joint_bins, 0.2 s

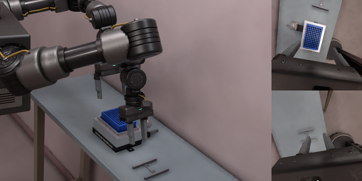R joints 123 35 -135 126 -73 3 72, 443 -366 1007, 5 -31 -95, -99 -15 0, 42. L joints 103 -2 -93 94 -69 8 -71, 467 -103 1047, 4 -29 -96, -99 -16 0, 104. Torso joints 760. Camera -226 -1411 1806, 46 76 -45, 88 -47 11

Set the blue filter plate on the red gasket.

done
